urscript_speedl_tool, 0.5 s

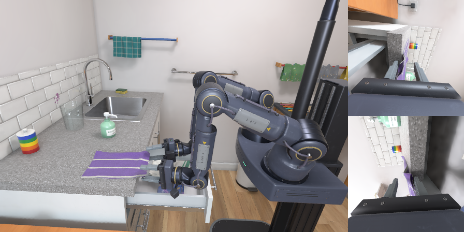R -99 522 776, -98 10 -14, 10 99 -1, 44. L -104 523 639, -97 10 20, -10 -99 1, 44. Base. Camera 1451, 1 39 92, 100 -3 0

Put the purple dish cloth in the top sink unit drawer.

speedl(in_tool([0.000, -0.019, 0.002, 0.00, 0.00, 0.00]), a=5) # right
rq_move(167) # right
speedl(in_tool([0.001, 0.019, 0.001, 0.00, 0.00, 0.00]), a=5) # left
rq_move(163) # left
set_base([0.000, 0.000, 0.000])
